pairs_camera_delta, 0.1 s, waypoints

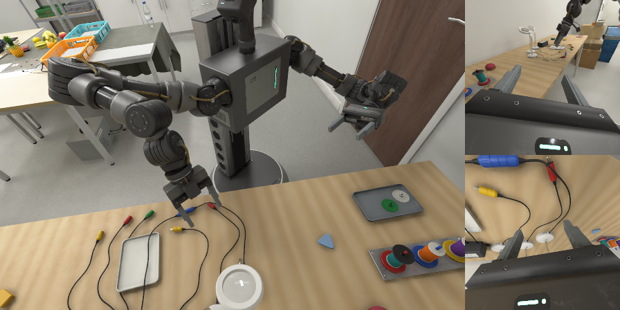R -78 157 599, 39 83 40, 79 -53 32, 81. L 351 -73 677, -77 56 -30, -55 -34 76, 82. Camera 630, -9 -68 -73

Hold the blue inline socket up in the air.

R: position x=-9 y=-1 z=+11 rotation rx=+0.7 ry=-12.7 rz=-3.2 grip=-5 | L: position x=-40 y=+21 z=-3 rotation rx=-1.3 ry=+0.6 rz=-0.9 grip=-6
